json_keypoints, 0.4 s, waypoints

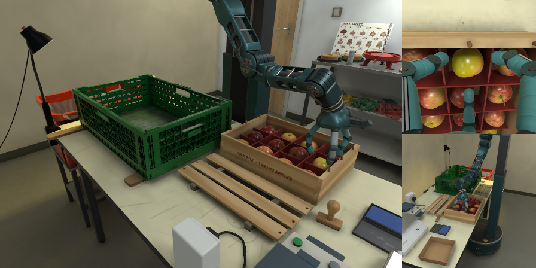R 120 539 99, 8 8 -99, 88 -47 3, 76, tips 0 -43 152, 40 23 152, -43 25 153. Base. Camera 893 797 532, -59 -67 -45, -75 67 0
{"arm": {"points": [110.5, 529.1, 217.9, 77.6, 561.7, 97.2, 162.4, 516.4, 100.2], "thumb": [0.0, -43.3, 151.8], "index": [39.8, 23.0, 152.3], "middle": [-43.2, 24.9, 152.8]}, "base": [0.0, 0.0, 0.000]}

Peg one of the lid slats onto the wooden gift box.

{"arm": {"points": [118.3, 529.6, 264.1, 94.2, 572.6, 144.8, 186.6, 553.8, 157.2], "thumb": [0.0, -45.8, 152.9], "index": [39.0, 23.1, 152.3], "middle": [-40.2, 22.9, 151.8]}, "base": [-0.1, 0.0, 0.000]}
